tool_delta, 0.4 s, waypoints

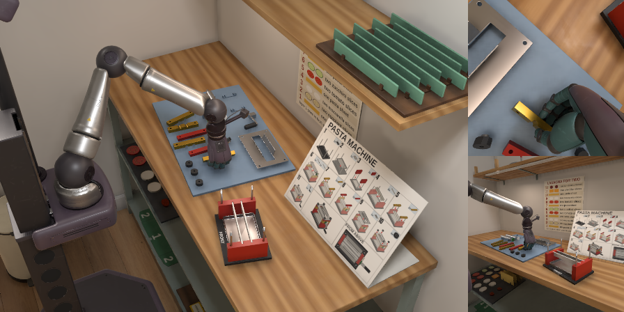R -65 1258 1468, -21 77 61, 32 64 -70, 14, tips 16 31 124, 21 62 125, 4 58 124, -13 60 122, -27 58 109. Base. Camera 1290, -1 65 76, 100 1 0

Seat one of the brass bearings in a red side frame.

R499509495501500500503t500500500i500501500m500507503r500500500l500501500 B500500500
